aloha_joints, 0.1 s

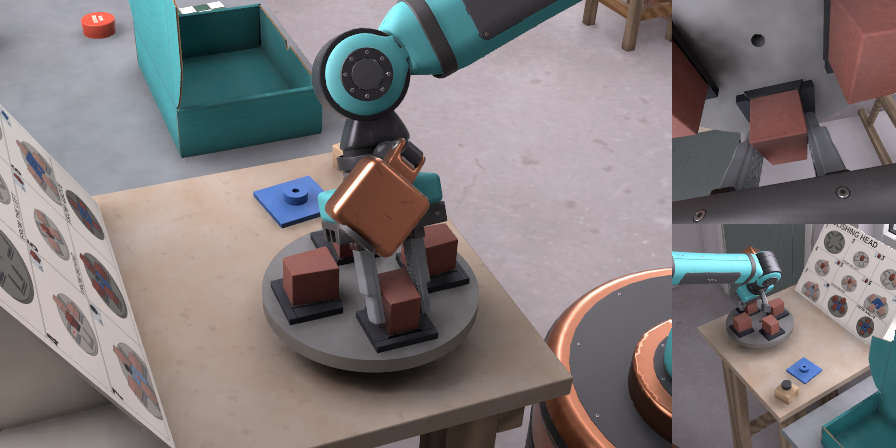R joints 15 1 111 32 71 -102, 650 -45 75, 13 48 -87, -97 26 0, 37. Camera 1159 538 725, -48 -65 -58, -81 59 1
[0.264, 0.013, 1.940, 0.551, 1.240, -1.774, 0.33]

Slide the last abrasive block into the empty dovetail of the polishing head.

[0.259, 0.014, 1.941, 0.551, 1.240, -1.769, 0.24]
